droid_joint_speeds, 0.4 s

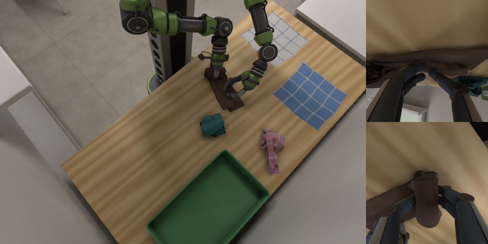R joints -58 -17 91 -39 -85 -72, 264 -57 806, 0 0 -100, -74 68 0, 15, tips 0 -15 144, 12 17 146, -12 17 146. L joints -23 4 59 69 -43 142, 381 -82 804, -37 -59 -72, 85 -53 -1, 4, tips 0 11 146, 12 -10 146, -12 -10 147. Torso joints 784. Base. Camera 587 -572 1750, -24 23 -94, 68 73 1

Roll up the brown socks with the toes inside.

[-0.05, -0.06, 0.06, -0.02, 0.14, -0.16, 1.00, 0.000, 0.000, 0.002, 0.000, -0.002, 0.001, 0.000, -0.002, 0.000, 0.00, 0.00, 0.00, 0.00, 0.00, 0.00, 0.97, 0.000, 0.000, 0.000, 0.000, 0.000, 0.000, 0.000, 0.000, 0.000, 0.000, 0.000, 0.000, 0.000]
